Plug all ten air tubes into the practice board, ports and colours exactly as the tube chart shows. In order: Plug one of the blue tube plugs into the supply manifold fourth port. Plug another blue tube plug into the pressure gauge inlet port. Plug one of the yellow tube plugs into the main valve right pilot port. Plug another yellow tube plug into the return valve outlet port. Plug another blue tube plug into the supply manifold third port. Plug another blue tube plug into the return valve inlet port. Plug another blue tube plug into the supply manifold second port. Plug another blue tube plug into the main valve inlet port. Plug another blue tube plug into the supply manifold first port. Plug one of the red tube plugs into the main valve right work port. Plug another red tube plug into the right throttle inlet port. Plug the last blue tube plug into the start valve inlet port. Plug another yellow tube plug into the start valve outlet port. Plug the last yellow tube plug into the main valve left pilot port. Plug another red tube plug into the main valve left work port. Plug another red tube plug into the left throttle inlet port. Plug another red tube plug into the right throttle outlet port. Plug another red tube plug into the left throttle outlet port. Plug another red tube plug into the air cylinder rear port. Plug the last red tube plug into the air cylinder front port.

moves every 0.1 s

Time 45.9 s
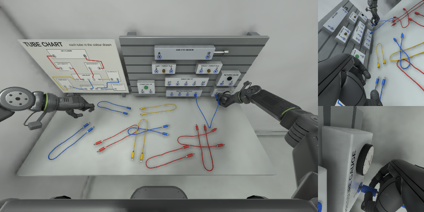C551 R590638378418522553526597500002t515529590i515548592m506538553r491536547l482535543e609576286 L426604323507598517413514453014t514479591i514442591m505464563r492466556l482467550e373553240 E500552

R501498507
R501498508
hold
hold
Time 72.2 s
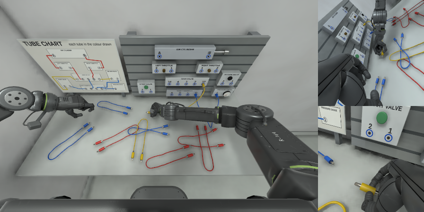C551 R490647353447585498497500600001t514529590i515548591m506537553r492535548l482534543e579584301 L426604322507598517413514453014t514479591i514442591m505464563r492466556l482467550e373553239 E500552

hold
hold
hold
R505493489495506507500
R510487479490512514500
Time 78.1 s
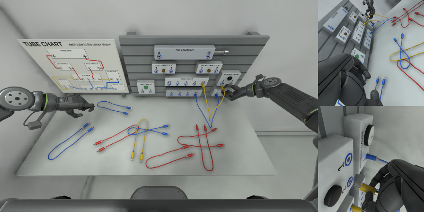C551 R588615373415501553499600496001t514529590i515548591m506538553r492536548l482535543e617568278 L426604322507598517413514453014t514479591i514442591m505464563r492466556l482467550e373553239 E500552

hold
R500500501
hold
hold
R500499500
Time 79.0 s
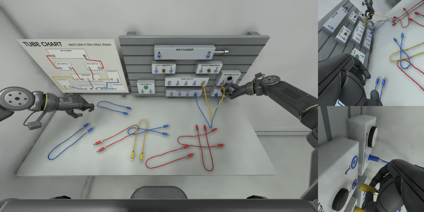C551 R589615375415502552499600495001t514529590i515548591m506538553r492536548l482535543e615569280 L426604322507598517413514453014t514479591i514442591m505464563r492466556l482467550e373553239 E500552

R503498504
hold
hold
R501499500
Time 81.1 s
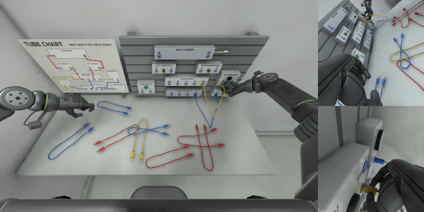C551 R590614380415502552500600495001t512530590i515548592m506538553r492536547l482535543e611570286 L426604323507598517413514453014t514479591i514442591m505464563r492466556l482467550e373553240 E500552

R500498497t504510495i503488493
Rt503509496i502489495
Rt503507497i502491496
Rt502506497i502492496
Ri501493496
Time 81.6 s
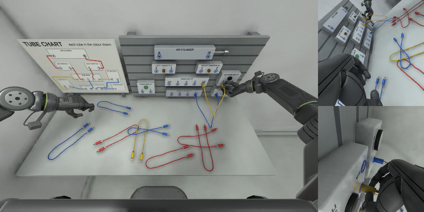C551 R590614378415502552500600495002t514529590i516549592m506538553r492536547l482535543e612569284 L426604323507598517413514453014t514479591i514442591m505464563r492466556l482467550e373553239 E500552

Rt501505498
Ri500493497
Ri501494497
Rt501502499i501497498m500500502r500499501l500500501
Rt501496501i500503499m500499506r500497503l501499505
Rt500493501i499508499m500500506r500499505l500499504
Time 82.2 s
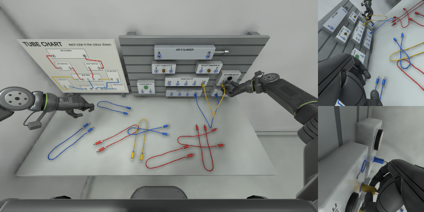C551 R590614378415502553499600495005t514527591i515551592m506537557r492534549l482534546e612569284 L426604322507598517413514453014t514479591i514442591m505464563r492466556l482467550e373553239 E500552

Rt500492501i499508499m500500505r500499507l500499505
Rt500495500i499506500m500500504
Rt500498499m500499503l501499502
Rr500500502l500500501
Rl500500501
hold
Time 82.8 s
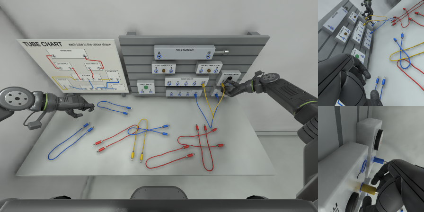C551 R590614378415502552499600495014t514521590i514559592m506536562r492534556l482533550e612569284 L426604322507598517413514453014t514479591i514442591m505464563r492466556l482467550e373553239 E500552

R500499498r499500501
R505499492
R511499483
R517499476
R521499471r500500499
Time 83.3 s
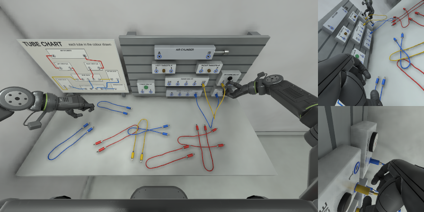C551 R592614375415502553499600495014t514521590i514559592m506536562r491534556l482533550e615569280 L426604322507598517413514453014t514479591i514442591m505464563r492466556l482467550e373553239 E500552

R527499459e524490466
R532499447
R526499433
R514500427
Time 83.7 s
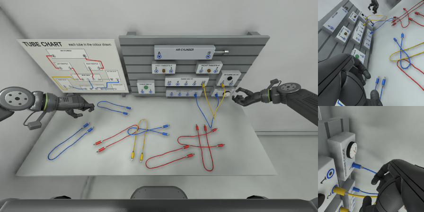C551 R601614360415502553500600495014t514521590i514559592m506536562r491534556l482533550e624565266 L426604322507598517413514453014t514479591i514442591m505464563r492466556l482467550e373553239 E500552

R504500442
hold
R499499486
hold
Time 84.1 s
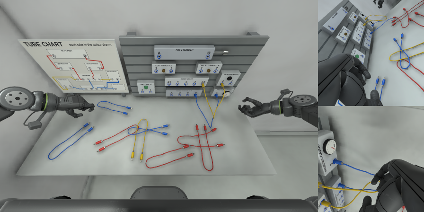C551 R602614346415502553500600495014t514521590i514559592m506536562r491534556l482533550e629561255 L426604323507598517413514453014t514479591i514442591m505464563r492466556l482467550e373553240 E500552

hold
hold
B500497500
B501485500
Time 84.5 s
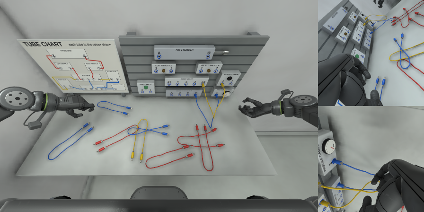C551 R603614346415502552500600495014t514521590i514559592m506536562r491534556l482533550e630560254 L426604323507598517413514453014t514479591i514442591m505464563r492466556l482467550e373553239 E500552

B501470500
B502457500
B502452500
B502455500
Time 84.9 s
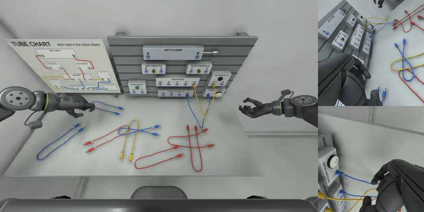C551 R603614346415502553499600495014t514521590i514559592m506536562r491534556l482533550e629561254 L426604323507598517413514453014t514479591i514442591m505464563r492466556l482467550e373553240 E500552

B502466500
B501482500
hold
R494497499
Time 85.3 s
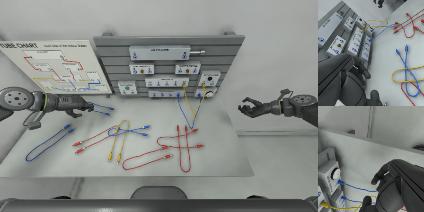C551 R601614346415502552499600495014t514521590i514559592m506536562r491534556l482533550e628560254 L425604323507598517413514453014t514479591i514442591m505464563r492466556l482467550e371553239 E500552

hold
hold
hold
hold
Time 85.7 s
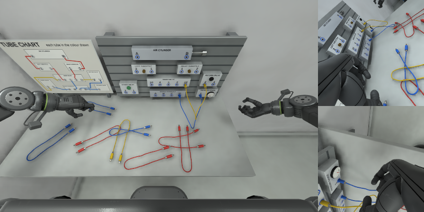C551 R602614346415502552499600495014t514521590i514559592m506536562r491534556l482533550e629560254 L426604323507598517413514453014t514479591i514442591m505464563r492466556l482467550e373553239 E500552

hold
hold
hold
L497501502499499500500
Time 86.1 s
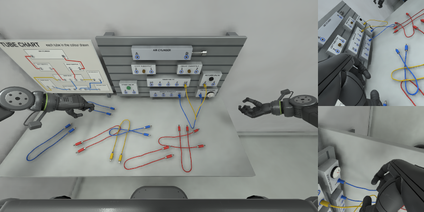C551 R603614346415502552499600495014t514521590i514559592m506536562r491534556l482533550e629560254 L426604323507598517413514453014t514479591i514442591m505464563r492466556l482467550e373553239 E500552

L492503509497496500500
L484506519495492501500
L477511530492487500500
Re499500501 L474515540490483499500e505494536
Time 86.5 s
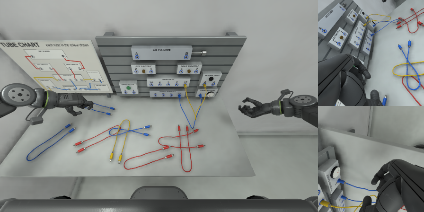C551 R602614346415502552499600495014t514521590i514559592m506536562r491534556l482533550e629560254 L422606328506599512416511447014t514479591i514442591m505464563r492466556l482467550e373551244 E500552

Re499500501 L476521548489480497500e508501544
L481528552488478494500e513511549
Re500501501 L488536554487476491500e516520551
L494544551487475488500e519529548
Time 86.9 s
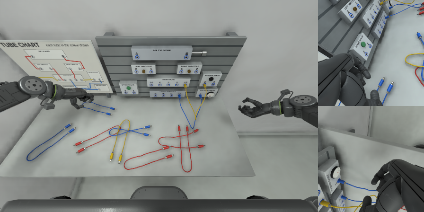C551 R602614346415502552499600495014t514521590i514559592m506536562r491534556l482533550e629561254 L415614343510599500431507428014t514479591i514442591m505464563r492466556l482467550e377552259 E500552

L499551544487474486500e522540544
L502555534488474485500e522544534
L503555524488476485500e522545525
L502551514490479487500e519540517
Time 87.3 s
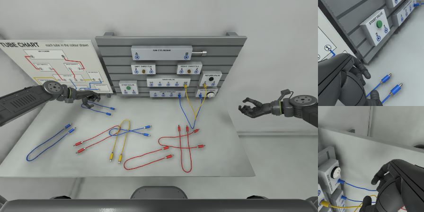C551 R602614346415502553499600495014t514521590i514559592m506536562r491534556l482533550e629560254 L416630356528596490454504411014t514479591i514441591m505464563r492466556l482467550e383565271 E500552

L501540507492483490500e514530510
L501526502495489494500e509520505
L500513500e505510502
L500505499
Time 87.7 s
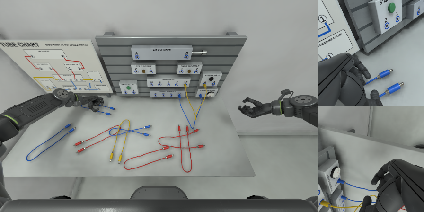C551 R602614345415502552499600495014t514521590i514559592m506536562r491534556l482533550e629560254 L416641358538592487468500405014t514479591i514442591m505464563r492466556l482467550e387573273 E500552

hold
hold
hold
L508504496t500498500i500502500
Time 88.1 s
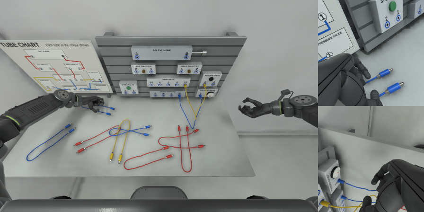C551 R602614346415502552499600495014t514521590i514559592m506536562r491534556l482533550e629560254 L416641358538592487468500405014t514479591i514442591m505464563r492466556l482467550e387573274 E500552

L515509493t500497499i500502499
L520515490t501491497i501508497m500500498r500500498l500500499
L520519491501501499500t500499500i500502500m500499500r500500499l500501500
L516521493t501494498i501507498m500500498r500500499l500500499
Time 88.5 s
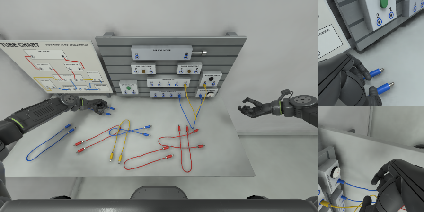C551 R602614346415502552499600495014t514521590i514559592m506536562r491534556l482533550e629560254 L422646356538592488468501405007t514474589i515446590m505464562r492466555l482467550e387575273 E500552

L512522495t500503502i499498502m500500501r500500501l501500501
L506519497t500503501
L503516497
L501510498i500499500
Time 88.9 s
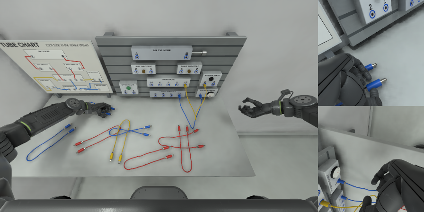C551 R602614346415502552499600495014t514521590i514559592m506536562r491534556l482533550e629560254 L425652355539591488468501405010t514476590i514445592m505464562r492466555l482467550e389579273 E500552

hold
hold
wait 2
Lt500495500i500505500
hold
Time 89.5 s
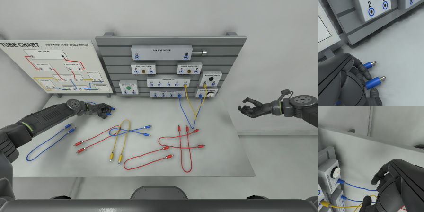C551 R602614346415502552499600495014t514521590i514559592m506536562r491534556l482533550e629560254 L425653355539591488468501405008t514476590i515446592m505464562r492466556l482467550e390579274 E500552

Li500505500
Li500505500
Lt500501499i500503499
Lt501495496i502507495m500500498r500500498l500500498
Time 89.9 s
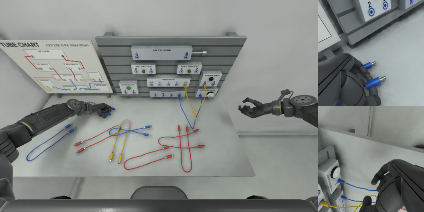C551 R602614346415502552499600495014t514521590i514559592m506536562r491534556l482533550e629560254 L425653355539591488468501405004t514473591i515450592m505464562r492466556l482467550e390579274 E500552

Lt502489493i503511492m500500497
Lt502487493i503512492r500500497
Lt502487494i500512494m500500497l501500498
Lr500500498
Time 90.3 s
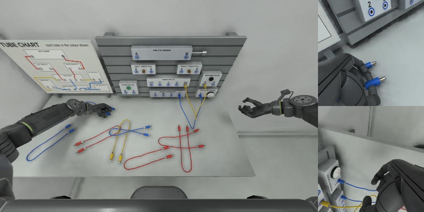C551 R602614346415502552499600495014t514521590i514559592m506536562r491534556l482533550e629560254 L425653355539591488468501405001t514472589i516452590m505464559r492466553l482467548e390579274 E500552

L500497499m500500497r500500498l501500498
L500493499t502486494r500500498l500500498
L500487499t502486493m500500497r500500498l500500498
L500481499
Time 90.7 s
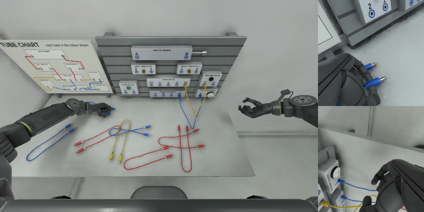C551 R602614346415502552499600495014t514521590i514559592m506536562r491534556l482533550e629560254 L425652355539591488468501405001t514471590i516452591m505464556r492467550l482467546e389578273 E500552

L499481499i502512493m500500498r500499498l500500498
hold
L499493499m500499499r500499498l500499499
hold
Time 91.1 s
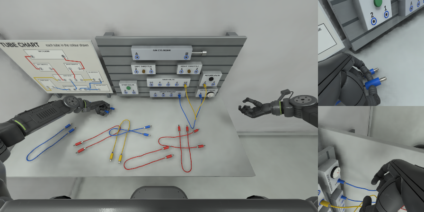C551 R602614346415502552499600495014t514521590i514559592m506536562r491534556l482533550e629560254 L425647355538592488468501405001t514471590i517452591m505463554r492466548l482467544e387576272 E500552

hold
hold
L503494489495493494500t503487493m500499499r499499499l500499499
L506489480490487487500
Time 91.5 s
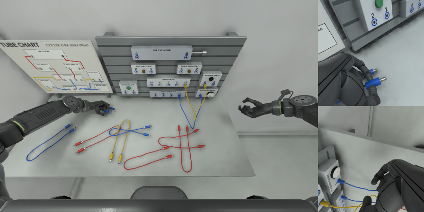C551 R602614346415502552499600495014t514521590i514559592m506536562r491534556l482533550e629560254 L425646353542590487471500404002t514471590i517452591m505462553r491465547l482465543e387575272 E500552

L511486473486481482500e485487482
L516485472484480479500
L523486474483479478500
L530487476482479478500
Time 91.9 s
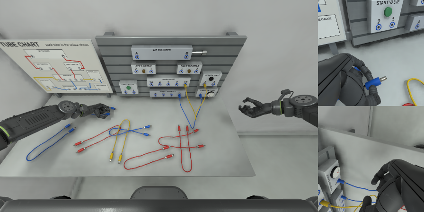C551 R603614346415502552499600495014t514521590i514559592m506536562r491534556l482533550e629560254 L432641345564576485492487401002t515471590i517452591m505462552r491465547l482465543e382571266 E500552

L536489479482480478500
L541489481481480479500
L546491483481481479500
L551491486481481479500
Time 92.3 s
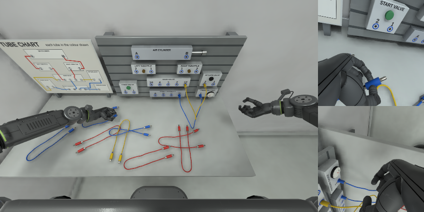C551 R602614346415502552499600495014t514521590i514559592m506536562r491534556l482533550e629560254 L446637339582555488508467406002t515471590i517452591m505462552r491465547l482465543e381569264 E500552

L555493488481481478500e507496517
L557493491480482478500
L559494493479482478500
L561494496479483479500
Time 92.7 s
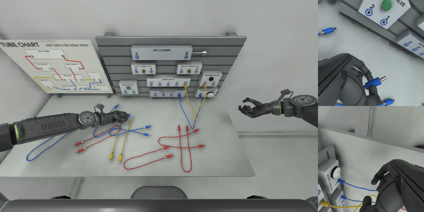C551 R602614346415502552499600495014t514521590i514559592m506536562r491534556l482533550e629560254 L465635337595531496515444419002t515471590i517452591m505462552r491465547l482465543e384568271 E500552

L562496498479483479500
L561497501478483480500
L561498504478483480500
L560499507478484480500
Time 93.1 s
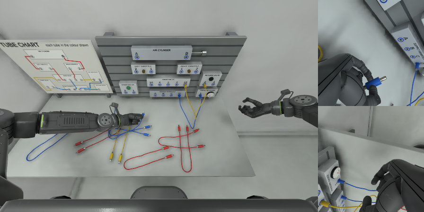C551 R602614346415502552499600495014t514521590i514559592m506536562r491534556l482533550e629560254 L485633339599509510514423438002t515471590i517452591m505462552r491465547l482465543e393568284 E500552

L559500510477484480500
L558500513477485480500t502486493i502514492r500499500
L556500516476485480500e542521525
L553502519476486480500e543522522
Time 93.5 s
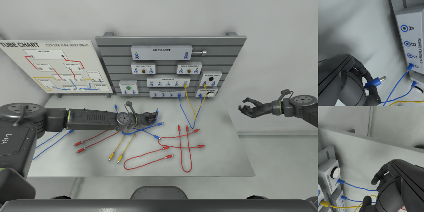C551 R602614346415502552499600495014t514521590i514559592m506536562r491534556l482533550e629560254 L503633344596492526503408462002t515471590i515452591m505462552r491464547l482465543e405574293 E500552

L549503522476486480500e543522518
L545503525476487480500e541523513
L539503528477487481500e539524508
L532503530478488483500e536525504
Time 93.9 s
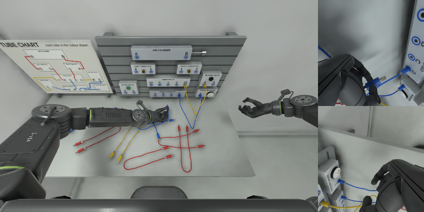C551 R602614345415502553499600495014t514521590i514559592m506536562r491534556l482533550e629560254 L518634353588480543485402486002t515471590i515452591m505462552r491464547l482465543e418581298 E500552

L525505533482490486500e535524502
L520506535487493490500
L515506538492496494500
L509507538
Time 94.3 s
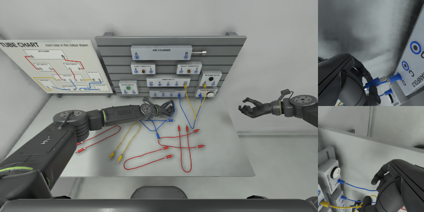C551 R602614345415502552499600495014t514521590i514559592m506536562r491534556l482533550e629560254 L525635365582478553474403499002t515472590i515452591m505462552r491464547l482465543e429589299 E500552

L503506528
hold
L498501505
hold
hold
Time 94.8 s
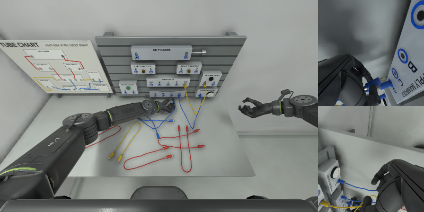C551 R602614345415502552499600495014t514521590i514559592m506536562r491534556l482533550e629560254 L525637370582478553474403500002t515472590i515452591m505462552r491464547l482465543e435593298 E500552

hold
hold
L498499499
L497499499
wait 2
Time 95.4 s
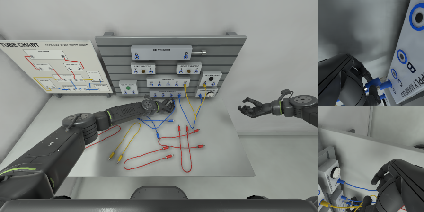C551 R602614345415502552499600495014t514521590i514559592m506536562r491534556l482533550e629560254 L525637370582478553474403500002t515472590i515452591m505462552r491464547l482465543e435592298 E500552

hold
hold
L499499503
L499499506
L498499508
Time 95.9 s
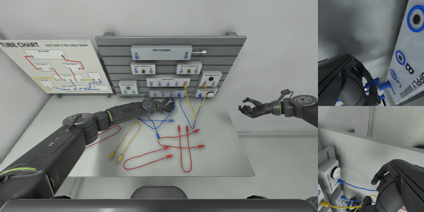C551 R602614345415502552499600495014t514521590i514559592m506536562r491534556l482533550e629560254 L525637371582478553474403500002t515472590i515452591m505462552r491464547l482465543e436593298 E500552

L498500507
hold
L499499502
hold
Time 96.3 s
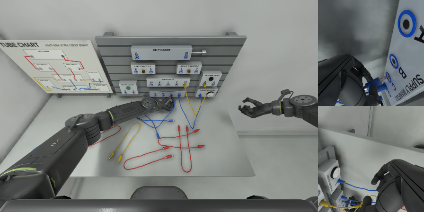C551 R602614345415502552499600495014t514521590i514559592m506536562r491534556l482533550e629560253 L524637373582478553474403500002t515472590i515452591m505462552r491464547l482465543e437593298 E500552

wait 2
L499498499
L498497499
L498496499
L499497499
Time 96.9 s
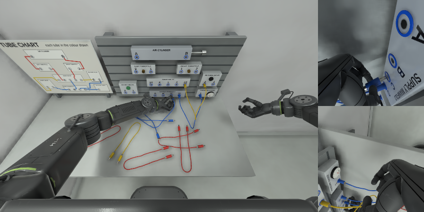C551 R602614345415502552499600495014t514521590i514559592m506536562r491534556l482533550e629560253 L524637374582478553474403500002t515472590i515452591m505462552r491464547l482465543e437593298 E500552

hold
hold
L499499501
L498500503
L498500504
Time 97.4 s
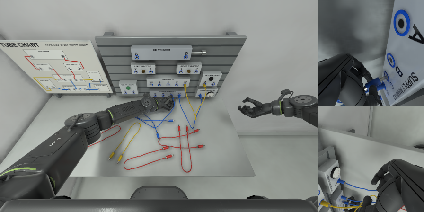C551 R602614345415502552499600495014t514521590i514559592m506536562r491534556l482533550e629560254 L524636374582478553474403500002t515472590i515452591m505462552r491464547l482465543e437593298 E500552

L498500503
L497499502
L496499501
L495500500
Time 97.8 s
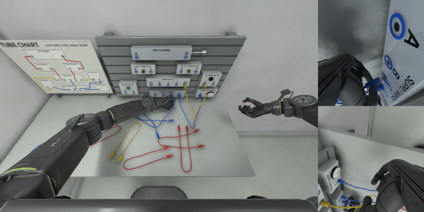C551 R602614346415502552499600495014t514521590i514559592m506536562r491534556l482533550e629560254 L524637375582478553474403500002t515471590i515452591m505462552r491464547l482465543e438593298 E500552

L494500500
hold
hold
hold
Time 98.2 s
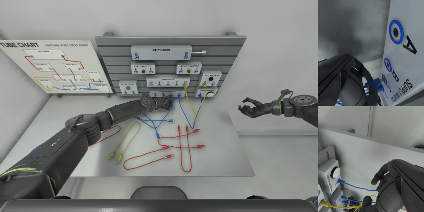C551 R602614346415502552499600495014t514521590i514559592m506536562r491534556l482533550e629560254 L523637375582478553474403500002t514471590i515452592m505462552r491464547l482465543e437594298 E500552

Lt502485492i503515491
hold
hold
L497499500t503481489i504519487
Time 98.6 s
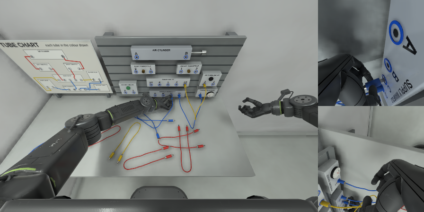C551 R602614346415502552499600495014t514521590i514559592m506536562r491534556l482533550e629560254 L523637375582478553474403500002t514471590i516452592m505462552r491464547l482465543e437594298 E500552

Lt503480488i504520486
L497499502i504520485
L497499503
L497498505
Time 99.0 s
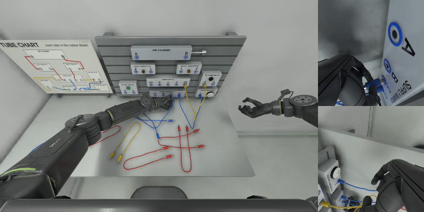C551 R602614346415502552499600495014t514521590i514559592m506536562r491534556l482533550e629560254 L522637375582478553474403500002t514471590i515452592m505462552r491464547l482465543e437594298 E500552

L497498506
L497498507
L497497507
L497497508
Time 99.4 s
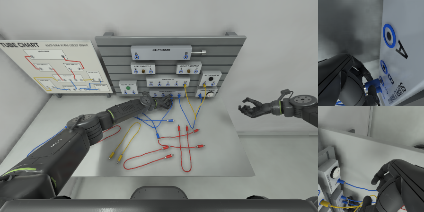C551 R602614346415502552499600495014t514521590i514559592m506536562r491534556l482533550e629560254 L522637377582478553474403500001t513470590i515451592m505462552r491464547l482465543e438594298 E500552

L497497509
hold
hold
hold
